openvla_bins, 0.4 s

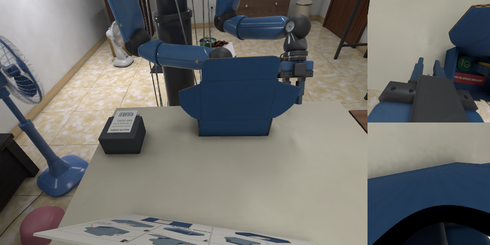R 124 4 751, 7 86 51, -99 1 11, 72. L 353 -71 689, 2 98 18, -99 1 10, 28. Base. Camera 1323, -8 -75 -65

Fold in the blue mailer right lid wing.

124 91 95 128 128 128 196 128 128 128 128 128 128 77 128 128 128
